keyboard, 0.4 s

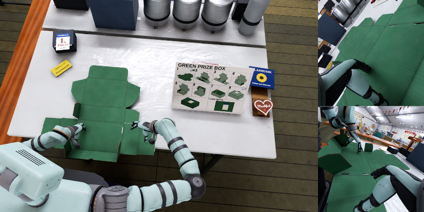R -76 1273 407, -29 92 -26, -71 -3 70, 81, tips 13 -8 104, 18 88 105, 3 88 105. L -380 1317 408, -7 98 -18, -32 -19 -93, 81, tips 13 9 104, 18 -87 105, 3 -87 105. Base. Camera 2111, 2 91 40, 100 -2 0

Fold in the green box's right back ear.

R> d7 r2 w35 k12 e12 j3 L> f2 i4 l1 middle 1 -1 0
